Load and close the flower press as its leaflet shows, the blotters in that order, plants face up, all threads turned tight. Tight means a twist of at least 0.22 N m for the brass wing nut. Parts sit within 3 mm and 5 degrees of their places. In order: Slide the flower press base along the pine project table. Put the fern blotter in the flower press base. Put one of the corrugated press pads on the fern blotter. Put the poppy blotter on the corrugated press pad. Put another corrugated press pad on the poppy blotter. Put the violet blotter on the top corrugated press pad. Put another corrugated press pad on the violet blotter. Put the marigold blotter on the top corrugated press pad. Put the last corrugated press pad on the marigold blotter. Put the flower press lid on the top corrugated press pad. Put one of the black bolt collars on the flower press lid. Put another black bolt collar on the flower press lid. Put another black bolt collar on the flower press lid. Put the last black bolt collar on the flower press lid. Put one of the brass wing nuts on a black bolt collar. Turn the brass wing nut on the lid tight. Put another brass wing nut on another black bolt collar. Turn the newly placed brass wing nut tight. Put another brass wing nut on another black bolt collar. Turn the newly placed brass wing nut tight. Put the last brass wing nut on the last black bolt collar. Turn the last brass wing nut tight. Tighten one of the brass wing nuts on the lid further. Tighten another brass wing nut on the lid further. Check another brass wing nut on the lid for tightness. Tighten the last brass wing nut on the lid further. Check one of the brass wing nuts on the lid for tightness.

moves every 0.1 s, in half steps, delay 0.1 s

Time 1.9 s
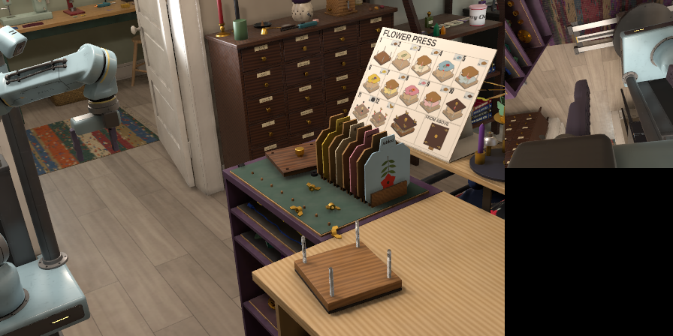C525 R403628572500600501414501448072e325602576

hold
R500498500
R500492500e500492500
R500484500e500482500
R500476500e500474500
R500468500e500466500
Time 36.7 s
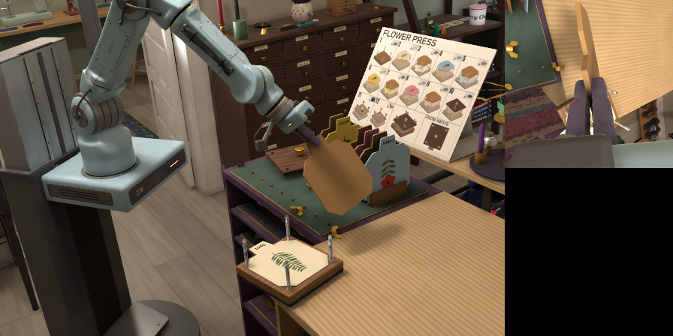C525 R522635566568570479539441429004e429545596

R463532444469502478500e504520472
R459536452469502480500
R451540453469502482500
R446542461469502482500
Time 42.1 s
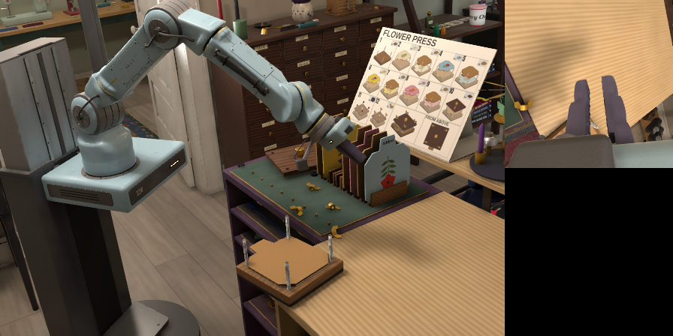C525 R547639553569569477529445422013e445562591

R569502594537492520500
R558510603537492522500
R546516612537490524500
R532516608533490522500
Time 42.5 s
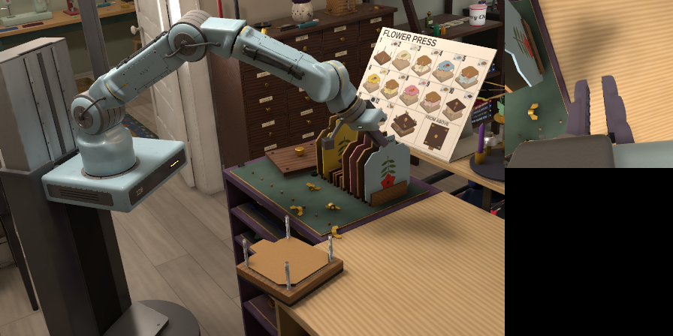C525 R561640575557582502541473413013e456572597

R520514605531490522500
R508510584523492517500
R503508554515496511500
R499502528508498506500
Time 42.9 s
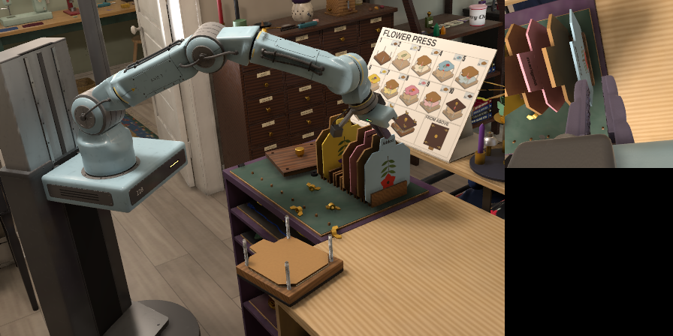C525 R565643595544587522549497413013e464581602

hold
hold
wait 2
R504510504
R510522507
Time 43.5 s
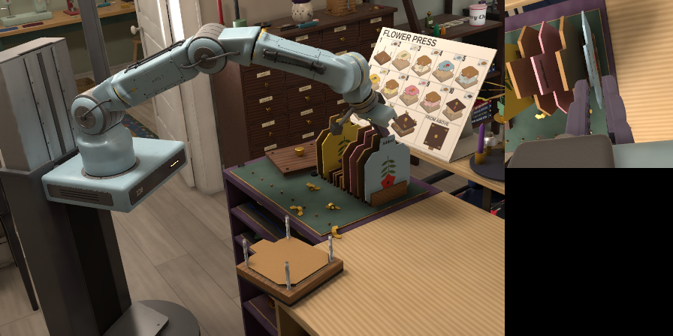C525 R564643597543587524549500413013e465582603

R515530509
R515530509
R510526507
R508518506
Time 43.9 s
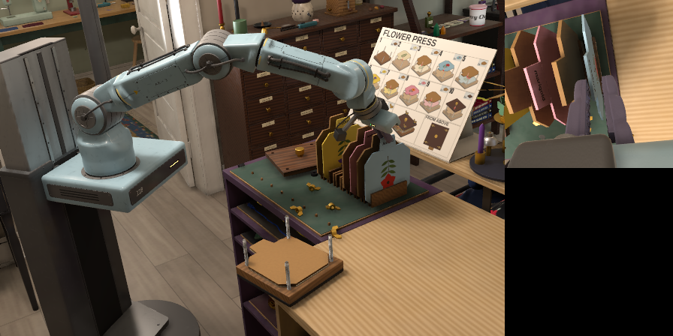C525 R567649599543587524549500413013e468588604

hold
hold
hold
R500500500
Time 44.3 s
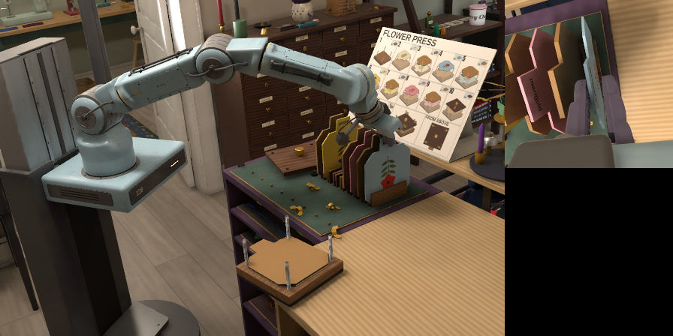C525 R568651599543587524549500413013e468589604

R500500500500500500487
hold
hold
hold
hold
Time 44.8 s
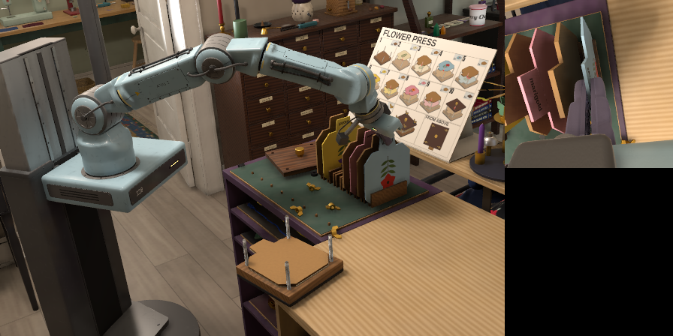C525 R568651599543587524549500413002e468589604

hold
R500500500
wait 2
R500488500
R500472498
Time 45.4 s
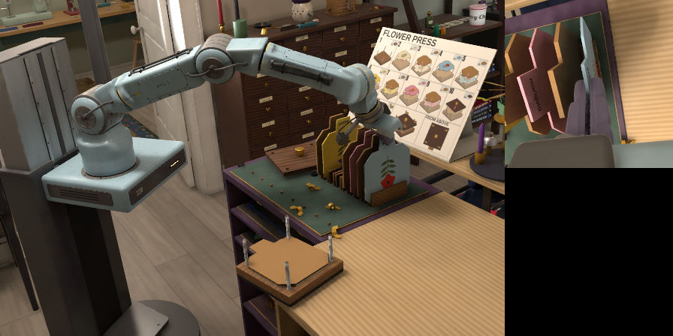C525 R568650599543587524549500413002e468588604

R497452488
R497448472496500498500
R491464438488500495500
R483490407479502491500
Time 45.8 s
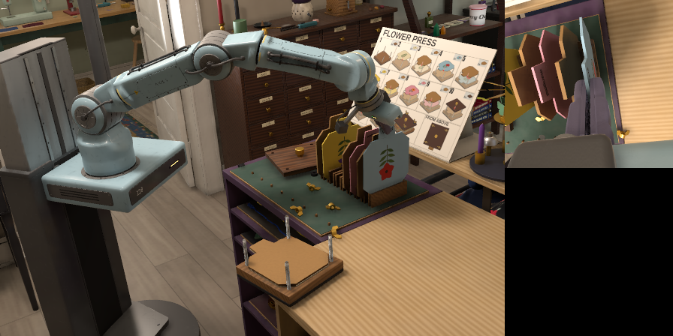C525 R567641596543587525550500413002e467586604

R474510387473502487500
R469522400477500489500
R463524404477498491500
R457526402477496491500
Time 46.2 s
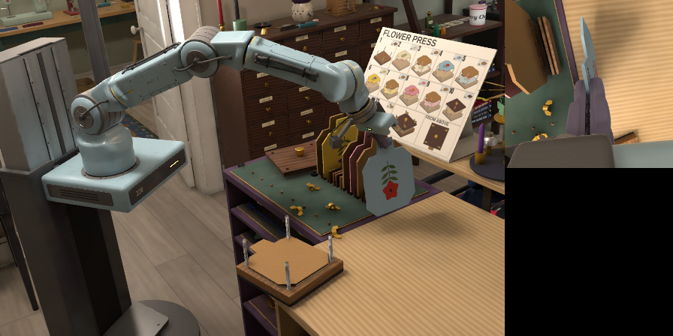C525 R562644574550586509549481415002e462582596

R449522409477494489500
R445518415477494489500
R437518415475494487500
R432516422473492485500
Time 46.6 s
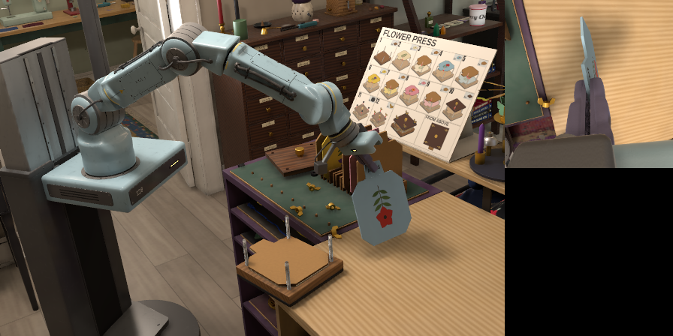C525 R550648554556583497550463422002e453577586

R424514432473490485500
R421508440473490483500
R417506448473488481500
R420500462473488479500
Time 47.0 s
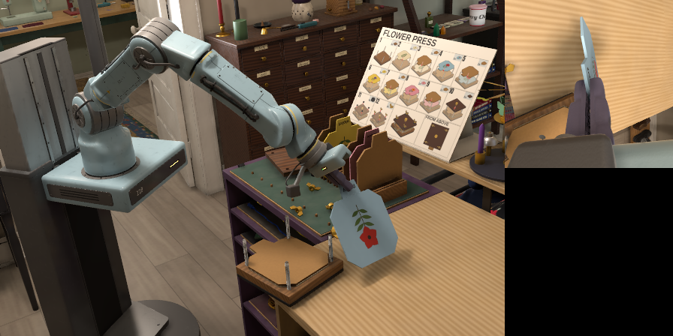C525 R534651539567573485549442436002e438570574

R425496478473490479500
R425492488473490479500e409496447
R428490496475490477500e407504447
R428492502475492475500
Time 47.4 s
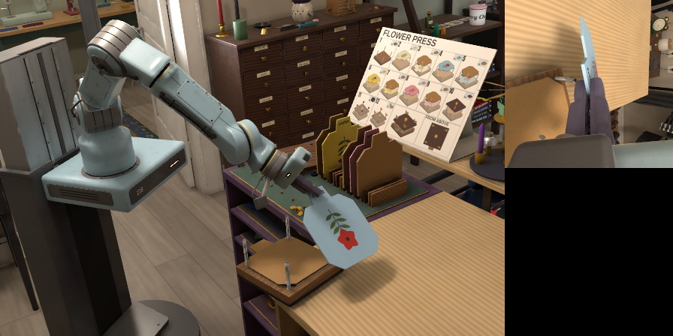C525 R517650535578558477543423453002e418568562

R433502512477492473500
R433516518477494473500
R433530520477496473500
R435540525477496473500e445576447
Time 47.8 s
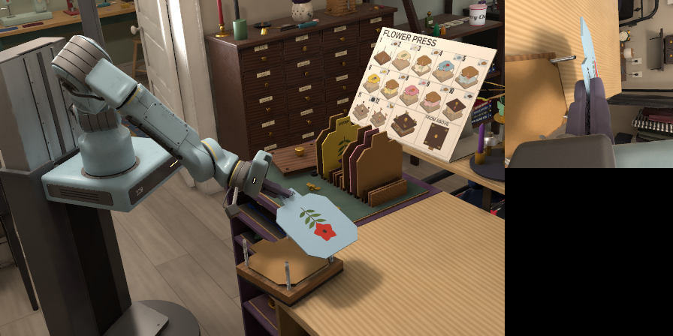C525 R501651537589537472529409471002e402572553

R437546525477498473500e449592447
R441544525479500475500e453596452
R459532522485500481500e468576468
R473522513491502486500
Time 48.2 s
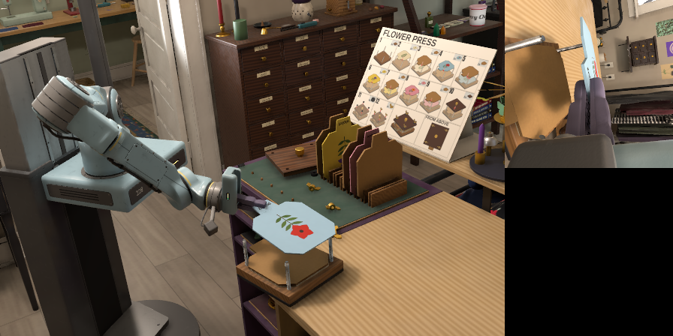C525 R488660543594515469511401487002e390589542

R488512507
hold
hold
hold
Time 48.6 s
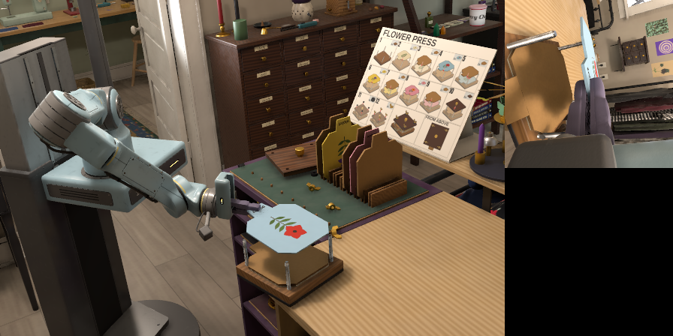C525 R486662544594510467507401489002e388596540

R498500498
R498502498498500500500
R500502498
hold
hold
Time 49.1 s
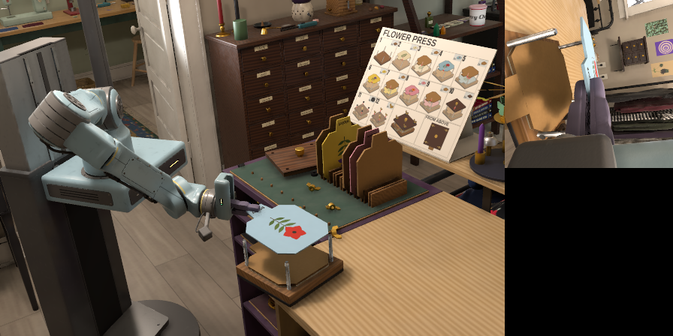C525 R486663544594510467507401490002e388596540

hold
R500510498
R498524496502500500500
R498544496
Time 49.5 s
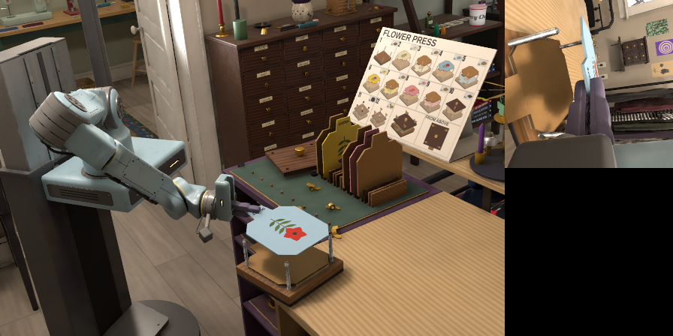C525 R486664543594510467507401490002e388596540

R500558500500500498500
R500562500e505568488
R500558500e501558490
R500542500
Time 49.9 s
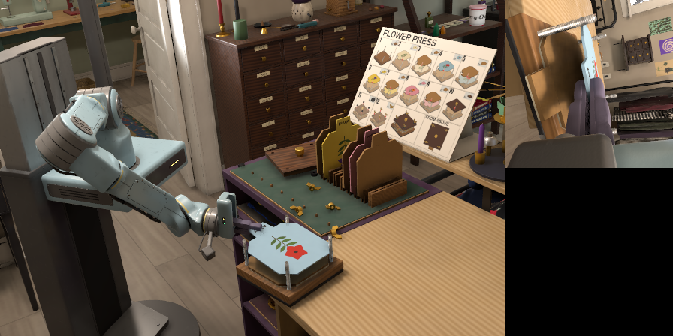C525 R486676543594509467506401490002e389608537

R500522502
R500510500
hold
hold
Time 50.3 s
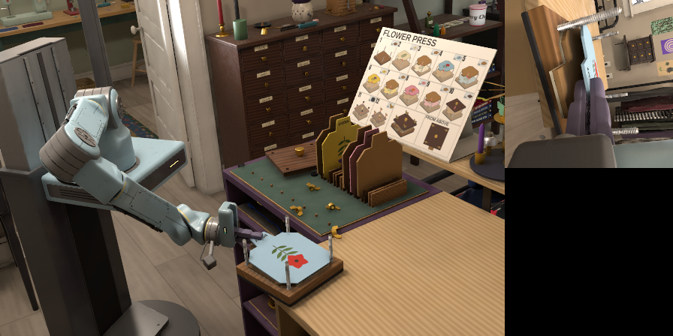C525 R486681543594509467506401490002e390614537

hold
R500500500500500500510
R500500500500500500507
hold
hold
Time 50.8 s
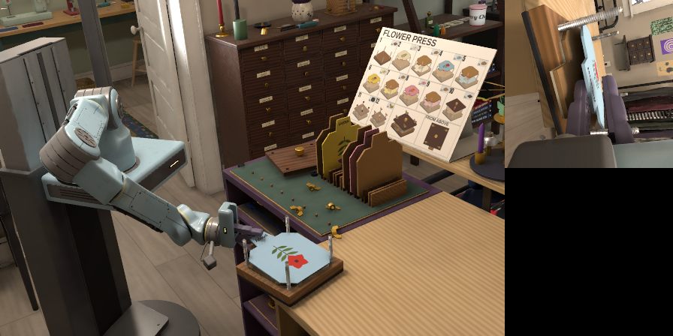C525 R486681543594509467506401490013e390614536

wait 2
R492502508
R483504519
R472504530
R468498536500500502500
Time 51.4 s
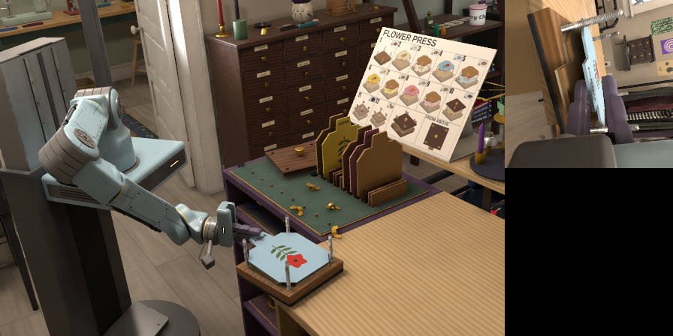C525 R484681545594509467506401490013e389614536

R491482524504496506500
R522464505511492511500
R550440493517490519500e535386526
R566422490523488527500e542356544
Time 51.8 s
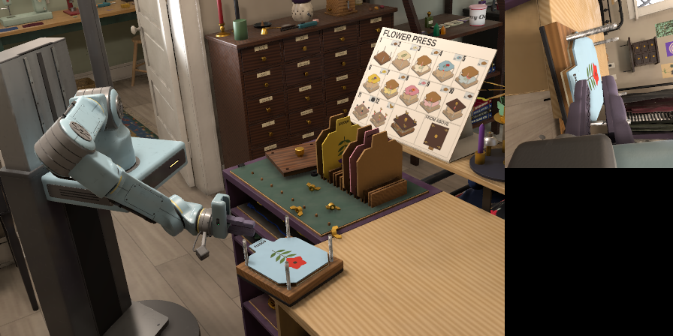C525 R482678550594514470511402486013e389608537

R572420490526490531500e545356556
R576428490526492533500e562366571
R578444492528494535500e574390576
R584470496528498537500e573436560
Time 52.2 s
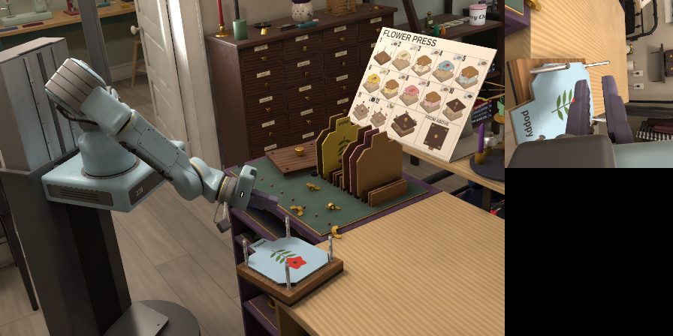C525 R497661548591539482533410471013e400578549

R584494498528502537500
R584506506528506535500
R589504513526510535500
R590500527524512533500
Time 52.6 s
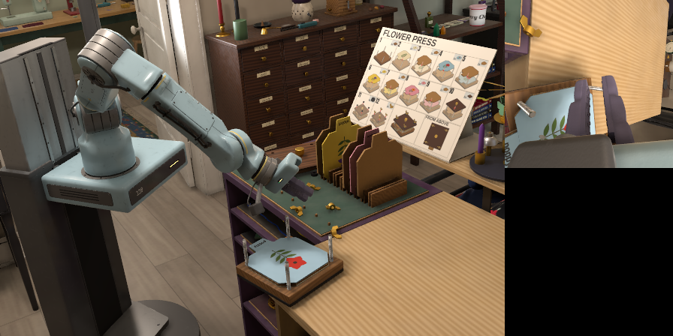C525 R516658547577563493554430453013e416571559

R590496537524514533500
R591490553524516531500
R590484567524518529500
R585478584525520527500
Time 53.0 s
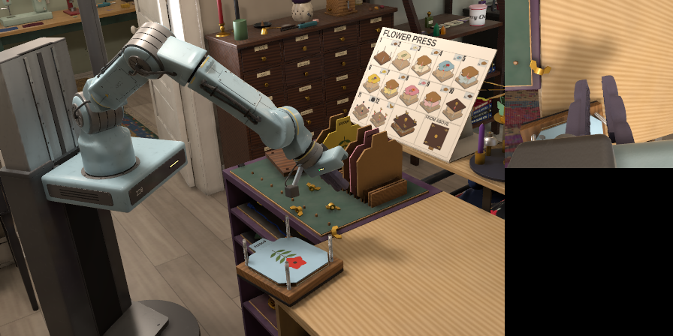C525 R536656555559580500562454436013e438572573

R579474598525520525500
R570468616523520523500
R561464629523520523500
R547462628523518519500
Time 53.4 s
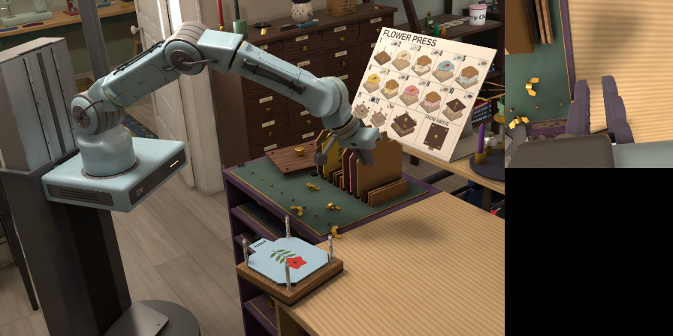C525 R553651577544589508558479421013e456577590

R534466614521514517500
R518476581515510511500
R509486552508506506500
R501492524
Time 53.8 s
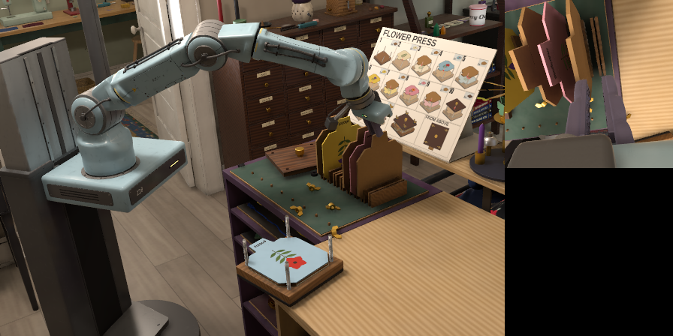C525 R561644601534592517550498413013e464580605

R500498506502500500500
hold
hold
hold
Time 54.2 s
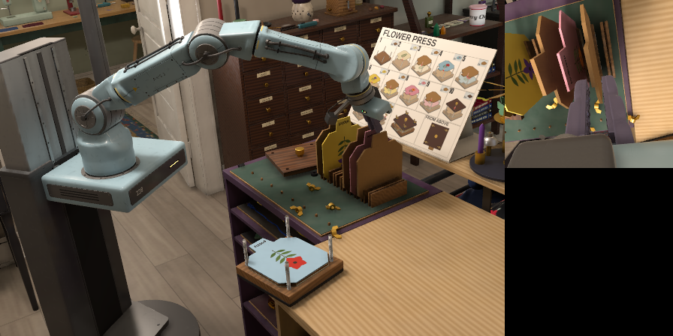C525 R561643604533592519549500413013e465580606

R504510502
R506522504
R510530507500500502500
R512532507
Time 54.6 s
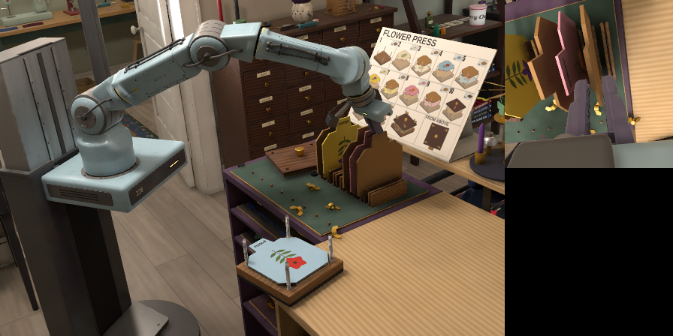C525 R562645604534592519549500413013e466581606

R510528505
R506518504
hold
R500502500
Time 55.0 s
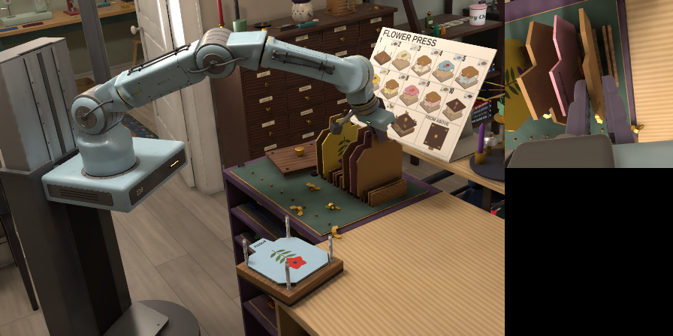C525 R564651606533593519549501413013e468586607

hold
hold
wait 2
R500500500500500500487
hold
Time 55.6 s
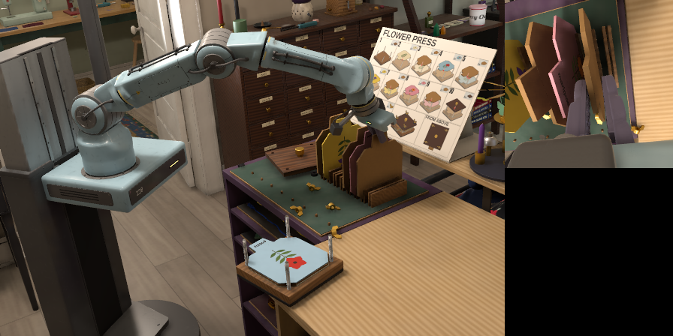C525 R564651606533593519549501413013e468586607

hold
hold
hold
hold
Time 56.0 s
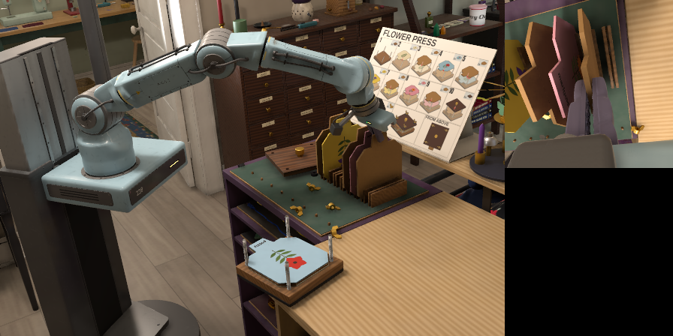C525 R564651606533593519549501413004e468586607

hold
hold
R500486500
R500470498500500500500
R499450490498500498500
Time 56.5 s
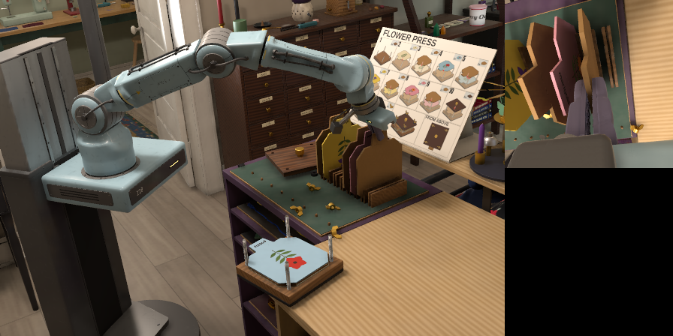C525 R564649606533593519549501413004e468586607

R499438476496498496500
R497444444489496489500
R495458412483494483500
R487474399481492481500
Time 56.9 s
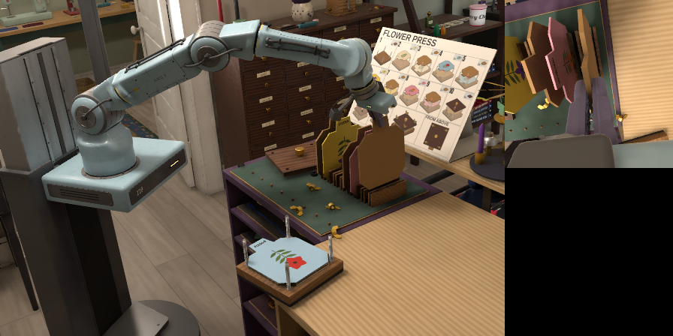C525 R564637597538591515551493414004e465581606

R480484397479492479500
R471488399479492477500
R463490400477492477500
R455494402477494475500
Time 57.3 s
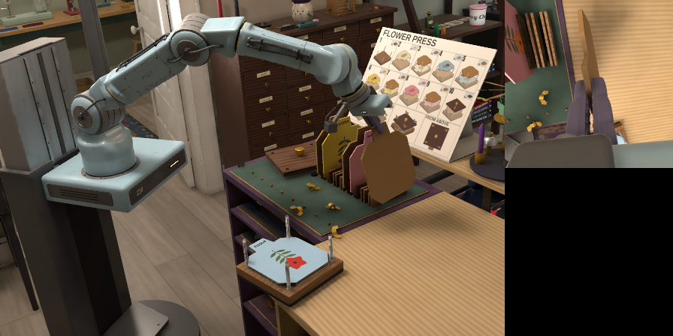C525 R559634575551586504553472420004e457574595

R447498411475494475500
R440502421475494475500
R434508427475494475500
R430516436475494475500
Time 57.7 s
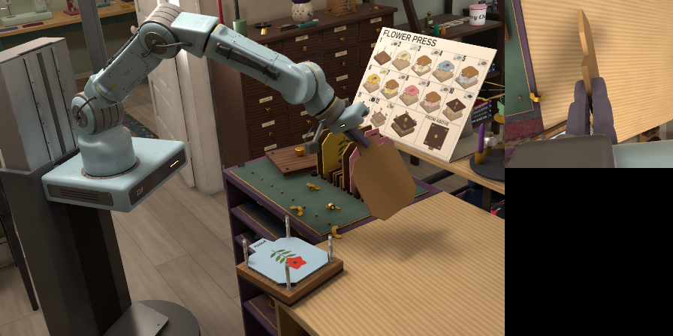C525 R545634554568572490548445432004e439563581

R427522446473496477500
R422528456473496477500
R418536464473498475500
R416540470473500477500
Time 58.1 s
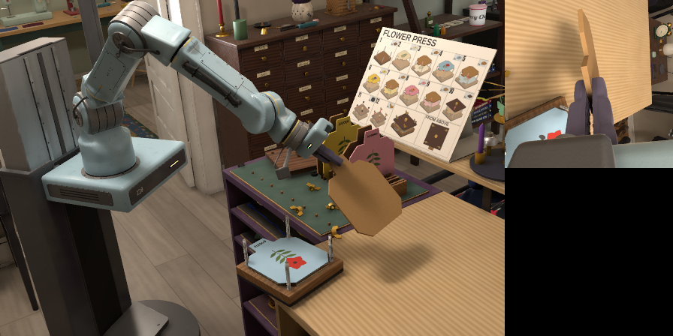C525 R530639545579558480540427445004e428561575

R415544479471500478500
R415546487471500478500
R415548490471502480500e476532457
R414548501471504480500e475544449
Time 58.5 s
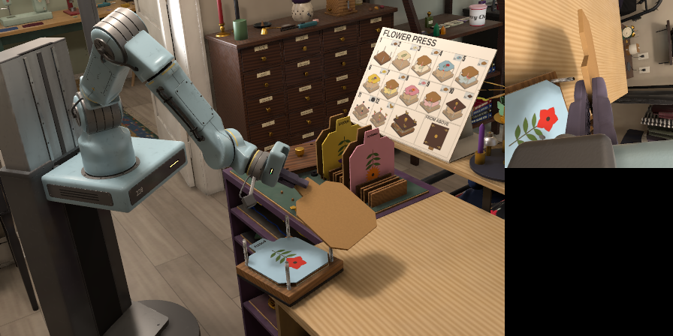C525 R511649541587539469526411462004e420562568

R414546505471504480500e475556445
R418544508471504482500e473562445
R427538512473506483500e473566447
R445526511481504489500e476554459
